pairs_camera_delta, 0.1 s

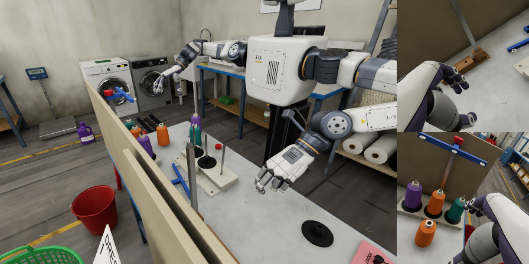R -144 -193 962, -4 98 19, -91 4 -42, 96, tips 15 -12 123, 21 106 124, 4 106 125, -13 107 122, -28 104 102. L 198 149 556, -13 80 58, 87 -19 46, 41, tips 15 -19 125, 24 -74 125, 6 -75 125, -10 -40 66, -22 -39 60. Camera 535, -4 -87 -49

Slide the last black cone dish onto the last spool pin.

R: position x=+0 y=+0 z=+0 rotation rx=+0.1 ry=+0.0 rz=+0.0 | L: position x=+47 y=+30 z=-18 rotation rx=+2.6 ry=-4.9 rz=-1.0 grip=+1 thumb thumb_x=+0 thumb_y=+0 thumb_z=+0 index index_x=+0 index_y=-1 index_z=+0 middle middle_x=+0 middle_y=+0 middle_z=+1 ring ring_x=+0 ring_y=+0 ring_z=+0 little little_x=+0 little_y=+0 little_z=+0
